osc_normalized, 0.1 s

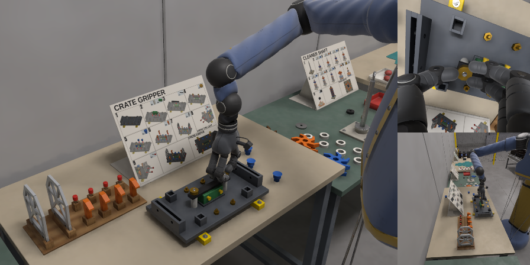R 550 -290 91, 0 0 -100, 27 96 0, 15, tips 0 -20 158, 15 17 160, -15 16 160. Base. Camera 273 826 919, 27 -82 -50, -95 -32 1

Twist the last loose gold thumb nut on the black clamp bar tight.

[-0.002, 0.000, 0.000, 0.002, 0.005, -0.294, 1.00, 0.000, 0.000, 0.000, 0.000, 0.000, 0.000, 0.000, 0.000, 0.000, 0.000, 0.000, 0.000]
